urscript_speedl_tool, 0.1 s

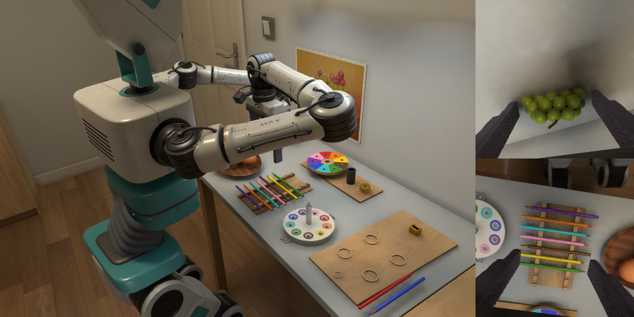R 38 534 952, 0 100 0, -50 0 87, 99. L 152 683 1346, 33 94 10, -31 0 95, 106. Base. Camera 702, -5 50 86, 100 9 0

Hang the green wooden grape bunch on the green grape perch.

speedl(in_tool([0.000, 0.000, 0.000, 0.00, 0.00, 0.00]), a=5) # right
rq_move(59) # right
speedl(in_tool([0.000, 0.000, 0.000, 0.00, 0.00, 0.00]), a=5) # left
rq_move(110) # left
set_base([0.000, 0.000, 0.00])
